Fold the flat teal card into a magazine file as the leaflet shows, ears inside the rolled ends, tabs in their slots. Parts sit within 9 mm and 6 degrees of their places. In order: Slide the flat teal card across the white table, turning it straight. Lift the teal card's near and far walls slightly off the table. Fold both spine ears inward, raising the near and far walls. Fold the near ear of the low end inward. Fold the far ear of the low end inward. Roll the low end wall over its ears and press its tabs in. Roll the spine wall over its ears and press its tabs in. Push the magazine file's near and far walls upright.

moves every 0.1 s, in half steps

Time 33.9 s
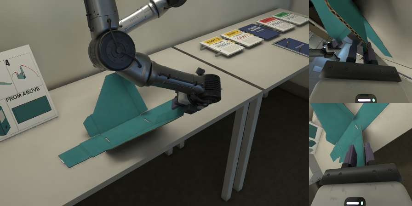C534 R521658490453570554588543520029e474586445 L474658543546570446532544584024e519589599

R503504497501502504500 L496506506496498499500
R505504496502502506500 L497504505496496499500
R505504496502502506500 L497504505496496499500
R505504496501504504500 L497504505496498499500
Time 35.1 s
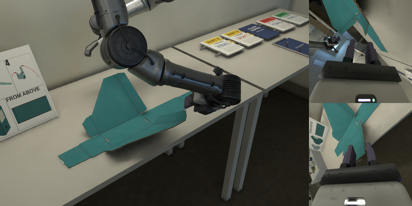C534 R531649479451566557586548518029e482582441 L465649555549566443530548582029e512586606

hold
L502500499
hold
R499500498501502502471 L501500497501498502471
R492500494497516505500 L508502479504490511500e510506491
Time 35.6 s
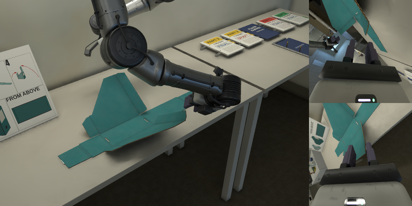C534 R531649479451566558585549516029e482582441 L465649554549567445528548583029e512586606

R486500490494528508500 L513504458509482522500
R480500485492534509500 L516506446511478528500
R483498487490536509500 L515504449511478528500
R481500487491534511500 L517504448511478528500
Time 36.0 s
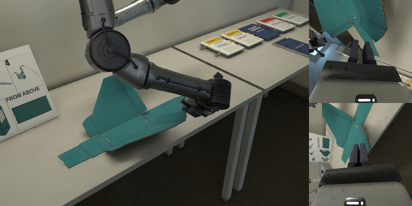C534 R527649476462567564583556491000e472583438 L468650543542581458504544590010e515587603

R483500487493534511500 L517504448513478527500
R483500487493536511500 L515504449513478527500
R481500487491536511500 L513504449511478528500
R480500485490534509500 L515506449511478528500
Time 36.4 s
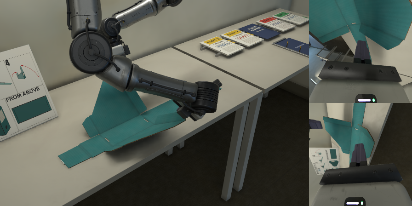C534 R523649473475568569572561466000e462583436 L472651532530592473480534592000e516589599

R482500485492534509500 L518510446511478526500e506510468
R482500485492534509500 L518514446513476525500
R482500485493534511500 L518522448513476525500
R483500487493534511500 L520536447512476523500
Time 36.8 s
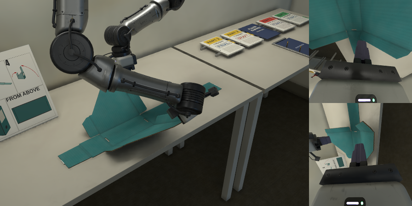C534 R519649469488571570555563446000e451583435 L476655520515598486458519589000e516591592

R483500487490534509500 L524548446513474521500
R482500485490536509500 L527558447512474517500
R482500483493536511500 L526564451511474513500
R482500485493534511500 L522568459510478511500
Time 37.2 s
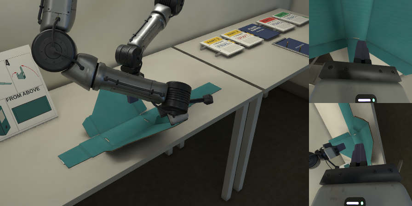C534 R515649466500575566533563429000e441581435 L481669509504600497440505580000e515592579

R482502485490534509500 L520570466508482510500
R482502483490534509500 L512574479504488507500
R480500484493534511500 L506574492
R480500485493534511500 L501564497
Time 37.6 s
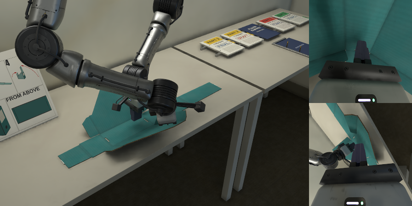C534 R512649463510579561512560421000e432579436 L484683505500600500434500575000e513592566

R482502483490534509500 L501550497500500500500
R482502483490534509500 L500538500
R480502484492536509500 L500528500
R480502484493536511500 L500516500
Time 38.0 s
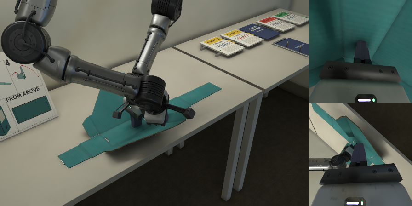C534 R508649459519584551485554417000e424577438 L484691504500600500434500575000e511591559

R477502480491534511500 L501516502
R476504478490534509500
R472508480492534509500
R472508480492536509500
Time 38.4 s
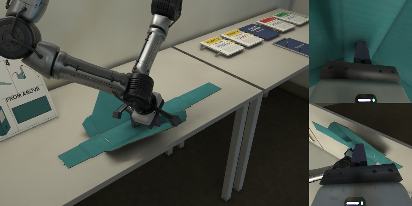C534 R502651454525589539457546423000e417576441 L484691504500600500434500575000e511591559

R470512478493536511500
R463520477492534509500
R456528475494534508500
R446544478497528505500
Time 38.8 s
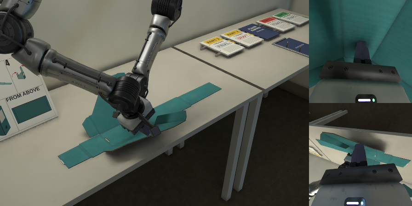C534 R493656449528592528435540435000e410574446 L484691504500600500434500575000e511591559

R442560479500520500500
R442568483503510495500
R442572485506504494500
R443570487506500494500
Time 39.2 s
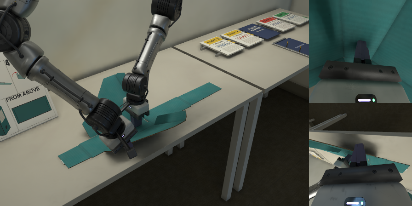C534 R482670447532590528432543441000e408574448 L484691504500600500434500575000e511591559

R449564487504500494500
R466540492503500495500
R485516494
hold
